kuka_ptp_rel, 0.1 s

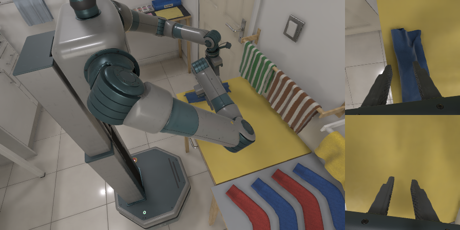R joints 49 11 -82 111 34 -111 7, 484 13 872, 30 -14 -94, 94 -13 32, 36. L joints 48 41 -65 105 52 -88 56, 586 234 864, 15 0 -99, -1 -100 0, 45. Torso joints 826. Base. Camera 132 -585 1641, 12 63 -77, 95 -30 -9

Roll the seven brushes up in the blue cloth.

R: PTP_REL {A1 0.21, A2 -0.87, A3 -0.53, A4 -0.58, A5 1.07, A6 -0.11, A7 4.25}
L: PTP_REL {A1 0.33, A2 -0.78, A3 -0.07, A4 -2.01, A5 -0.33, A6 0.91, A7 -0.98}
L: GRIP(49.2)
